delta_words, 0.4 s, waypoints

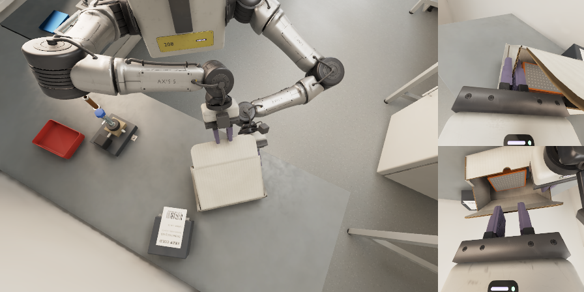R 18 562 225, 12 84 -53, 98 0 21, 27. L 131 662 166, 23 18 -96, -97 -5 -24, 3. Base. Camera 1570, 1 95 33, 100 -1 0

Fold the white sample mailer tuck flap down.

R right 0 L right 0 tipaway 0 open 23 B500500500
